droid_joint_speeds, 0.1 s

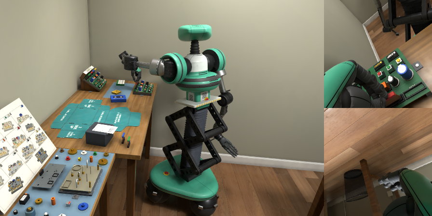R joints -22 8 0 48 0 -79 40, -200 -287 452, -95 32 -1, -20 -63 -75, 96, tips 15 -12 123, 21 106 124, 4 106 125, -13 107 122, -28 104 102. L joints 97 27 -93 57 127 -94 -103, 545 122 891, -1 0 -100, 69 72 -1, 0, tips 15 -42 124, 24 -50 125, 7 -50 125, -10 -40 65, -22 -39 58. Torso joints 210. Base. Camera -1057 1303 1546, 67 -62 -41, -66 -75 7

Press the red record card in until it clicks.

[0.00, 0.00, 0.00, 0.00, 0.00, 0.00, 0.00, 0.00, 0.000, 0.000, 0.000, 0.000, 0.000, 0.000, 0.000, 0.000, 0.000, 0.000, 0.000, 0.000, 0.000, 0.000, 0.000, -0.06, 0.00, -0.01, 0.02, -0.05, 0.08, 0.00, 1.00, -0.005, 0.037, 0.012, 0.011, -0.023, 0.004, -0.004, -0.024, 0.009, 0.000, 0.001, -0.016, 0.005, -0.009, -0.012, 0.000, 0.000, 0.000, 0.00]
